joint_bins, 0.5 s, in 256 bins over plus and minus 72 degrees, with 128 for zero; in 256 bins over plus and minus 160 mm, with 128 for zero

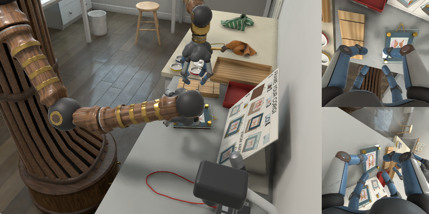R joints 39 40 -40 80 77 -110 -35, 700 -206 151, -15 73 -67, 59 61 53, 69, tips 0 -45 179, 44 0 179, 0 44 179, -44 0 179. L joints 23 86 -100 86 86 -79 -152, 730 31 149, 1 0 -100, 81 -58 0, 69, tips 0 45 179, 44 0 179, 0 -44 179, -45 0 179. Torso joints 360. Base. Camera 772 -1023 822, -14 76 -63, 98 20 2

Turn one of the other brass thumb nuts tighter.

done
